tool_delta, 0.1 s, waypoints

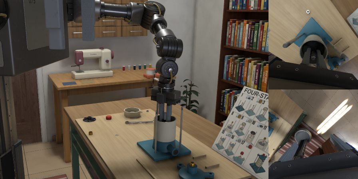R -94 43 477, 0 100 0, -22 0 -98, 110. L 126 426 1138, 0 100 0, 81 0 -59, 19. Base. Camera 579, 0 26 97, 100 0 0

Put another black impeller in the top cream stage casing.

R499500499 L500500499500500500513 B501500499
